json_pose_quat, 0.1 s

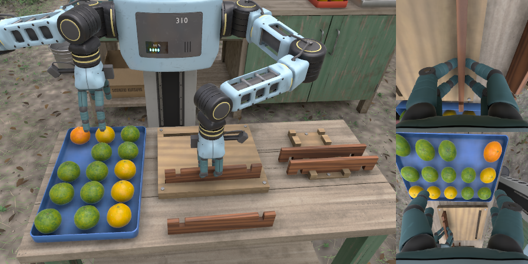R 382 -192 203, 0 0 -100, -100 0 0, 112, tips 19 -66 131, 19 66 131, -19 66 131, -19 -66 131. L 478 86 63, -1 1 -100, 100 1 -1, 6, tips 19 10 130, 19 -12 131, -19 -12 131, -19 10 131. Base. Camera 1055 -17 692, -76 9 -65, 10 99 3
{"right": {"position": [0.382, -0.192, 0.203], "rotation": [0.002, -0.708, 0.706, -0.001], "gripper": 0.112, "thumb": [0.019, -0.066, 0.131], "index": [0.019, 0.066, 0.131], "middle": [-0.019, 0.066, 0.131], "ring": [-0.019, -0.066, 0.131]}, "left": {"position": [0.478, 0.086, 0.063], "rotation": [0.007, -0.704, -0.710, 0.000], "gripper": 0.006, "thumb": [0.019, 0.010, 0.130], "index": [0.019, -0.012, 0.131], "middle": [-0.019, -0.012, 0.131], "ring": [-0.019, 0.010, 0.131]}, "base": [0.000, 0.000, 0.000]}

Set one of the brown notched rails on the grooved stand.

{"right": {"position": [0.383, -0.191, 0.203]}, "left": {"position": [0.479, 0.087, 0.061], "rotation": [0.008, -0.705, -0.710, 0.006], "gripper": 0.000, "thumb": [0.019, -0.008, 0.121], "index": [0.019, 0.018, 0.112], "middle": [-0.019, 0.018, 0.112], "ring": [-0.019, -0.020, 0.112]}}
